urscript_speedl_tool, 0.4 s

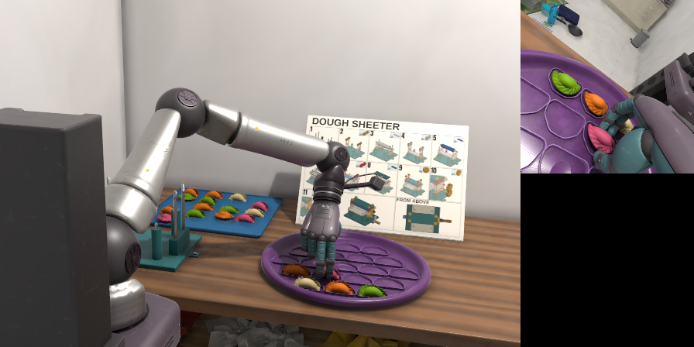R 155 523 1103, 0 100 0, -24 0 -97, 28, tips 15 26 124, 24 69 125, 6 69 125, -9 41 61, -21 40 55. Base. Camera 547, 1 28 96, 100 -3 0

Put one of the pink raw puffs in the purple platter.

speedl(in_tool([0.001, 0.001, 0.000, 0.00, 0.00, 0.00]), a=5)
rq_move(188)
set_thumb([0.000, -0.006, 0.002])
set_index([0.001, 0.004, 0.000])
set_middle([0.000, 0.001, 0.003])
set_ring([0.000, 0.000, 0.000])
set_little([0.000, 0.000, 0.000])
set_base([0.000, 0.000, 0.000])
